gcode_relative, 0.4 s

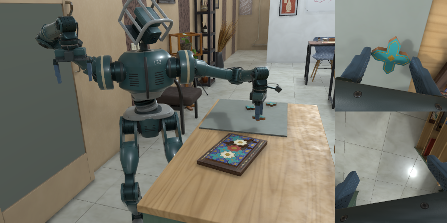R 412 -290 1154, 0 0 -100, 0 100 0, 110. L 277 540 881, 0 1 -100, 83 -56 0, 63. Base. Camera 1574 -29 1384, -94 8 -32, 10 99 -5

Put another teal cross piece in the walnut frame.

T2 G91 G1 X82.4 Y-52.7 Z-1.6 A0.1 B0.0 C-3.1 S53.4
